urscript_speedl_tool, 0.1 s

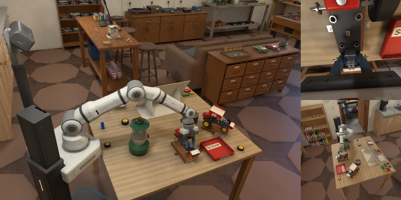R 306 1043 1111, 15 94 -30, 91 -1 42, 41. Base. Camera 1148, 3 54 84, 100 -5 0

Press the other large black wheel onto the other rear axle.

speedl(in_tool([-0.019, -0.013, -0.100, 0.01, -0.06, 0.04]), a=5)
rq_move(93)
set_base([0.000, 0.000, 0.00])
